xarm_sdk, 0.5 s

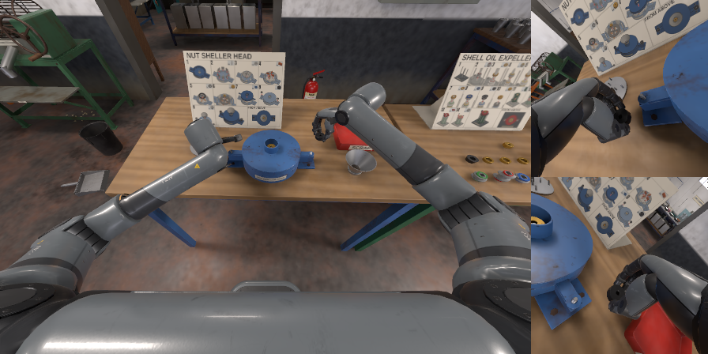R 659 -214 89, -1 0 -100, 91 41 -1, 26, tips 17 24 124, 25 68 125, 6 65 124, -14 42 57. L 574 183 56, 1 0 -100, -92 -38 -1, 26, tips 16 -24 123, 25 -67 124, 6 -66 124, -14 -42 56. Base. Head 0 54. Camera 122 1 552, 58 0 -81, 0 -100 0
right.set_servo_cartesian([658.7, -214.1, 88.8, -179.4, -0.5, 114.0])
right.set_gripper_position(228)
right.move_thumb(17.0, 24.3, 123.6)
right.move_index(25.4, 67.9, 125.0)
right.move_middle(5.6, 65.4, 124.1)
right.move_ring(-13.5, 42.3, 56.7)
left.set_servo_cartesian([574.5, 183.4, 56.2, -179.3, -0.4, -67.7])
left.set_gripper_position(228)
left.move_thumb(16.5, -24.3, 123.2)
left.move_index(25.3, -67.1, 124.5)
left.move_middle(5.6, -65.9, 124.0)
left.move_ring(-13.5, -42.3, 56.5)
base.move(0.0, 0.0, 0.0)
head.move(0.1, 54.3)

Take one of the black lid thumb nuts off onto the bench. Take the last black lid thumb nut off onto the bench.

right.set_servo_cartesian([712.4, -248.5, 28.3, -179.9, -0.3, 112.6])
right.set_gripper_position(94)
right.move_thumb(19.8, 52.7, 113.5)
right.move_index(24.4, 49.9, 119.0)
right.move_middle(5.6, 53.5, 119.1)
right.move_ring(-13.5, 43.1, 56.7)
left.set_servo_cartesian([572.1, 186.8, 16.1, -179.3, -0.2, -67.8])
left.set_gripper_position(97)
left.move_thumb(19.9, -52.1, 114.1)
left.move_index(24.4, -51.7, 119.7)
left.move_middle(5.6, -53.7, 118.8)
left.move_ring(-13.3, -41.5, 56.9)
head.move(0.2, 54.3)
